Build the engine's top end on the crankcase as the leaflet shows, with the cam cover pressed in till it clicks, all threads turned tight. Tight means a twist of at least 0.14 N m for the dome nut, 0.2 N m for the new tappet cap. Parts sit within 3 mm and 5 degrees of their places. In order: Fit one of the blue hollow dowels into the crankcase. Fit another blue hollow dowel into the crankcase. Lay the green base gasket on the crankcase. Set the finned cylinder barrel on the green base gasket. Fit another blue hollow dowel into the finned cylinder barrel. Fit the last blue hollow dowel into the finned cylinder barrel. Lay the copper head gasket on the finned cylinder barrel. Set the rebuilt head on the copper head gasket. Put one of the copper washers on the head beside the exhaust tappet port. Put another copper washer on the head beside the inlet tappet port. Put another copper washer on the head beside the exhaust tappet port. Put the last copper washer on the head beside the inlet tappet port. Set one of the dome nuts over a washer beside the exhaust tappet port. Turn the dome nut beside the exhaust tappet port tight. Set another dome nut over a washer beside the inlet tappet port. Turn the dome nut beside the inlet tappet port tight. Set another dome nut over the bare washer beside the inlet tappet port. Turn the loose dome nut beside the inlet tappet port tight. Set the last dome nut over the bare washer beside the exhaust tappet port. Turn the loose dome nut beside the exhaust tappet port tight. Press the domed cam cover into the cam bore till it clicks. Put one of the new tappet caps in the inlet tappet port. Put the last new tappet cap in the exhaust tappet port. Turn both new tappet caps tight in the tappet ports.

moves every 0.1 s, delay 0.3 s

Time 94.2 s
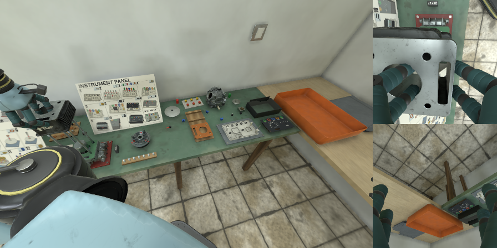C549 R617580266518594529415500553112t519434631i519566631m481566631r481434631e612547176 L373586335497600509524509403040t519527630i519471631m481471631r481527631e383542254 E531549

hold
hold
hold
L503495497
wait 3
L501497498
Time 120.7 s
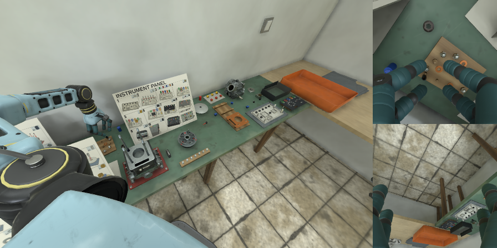C549 R617580266518594529415500553112t519434631i519566631m481566631r481434631e611547176 L391639363502600493457495410020t519518631i519482631m481482631r481518631e387550297 E531549

L489524506504528501500
L492518504503521501500
L494512502502514501500
L497506501
L499502500501503500500
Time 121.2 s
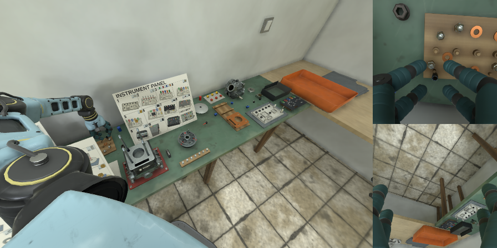C549 R617580266518594529415500553112t519434631i519566631m481566631r481434631e611547175 L384652367501600498418500443020t519518631i519482631m481482631r481518631e391554305 E531549

hold
hold
hold
L500504499
L500510498
L500516498
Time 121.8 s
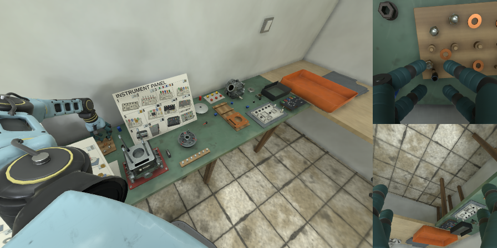C549 R617580266518594529415500553112t519434631i519566631m481566631r481434631e611547176 L383655368500600500412500452020t519518631i519482631m481482631r481518631e392555307 E531549

L500518498
L500516499
L500511499
hold
hold
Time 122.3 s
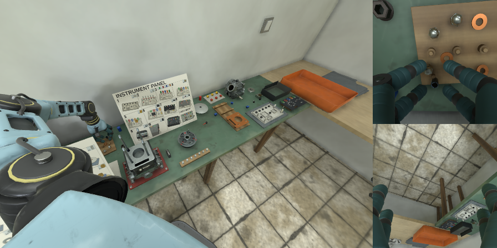C549 R617580266518594529415500553112t519434631i519566631m481566631r481434631e611547176 L383661368500600500412500452020t519518631i519482631m481482631r481518631e395558310 E531549

hold
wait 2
Lt500495500i500506500m500504500r500496500
hold
Lt500495500m500504500r500496500
Lt500495500i500506500m500505500r500496500
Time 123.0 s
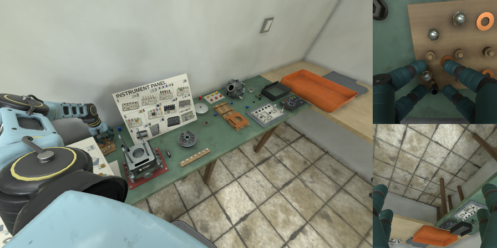C549 R617580266518594529415500553112t519434631i519566631m481566631r481434631e611547176 L383663368500600500412500452018t519517631i519483631m481482631r481518631e396559310 E531549

Lt500495500i500506500r500496500
Lt500495500i500506500m500504500r500496500
Lt500495500i500506500m500499500r500501500
Lt500498499i500502499m500501499r500499499
L500499499t500497498i500506497m500506497r500494497
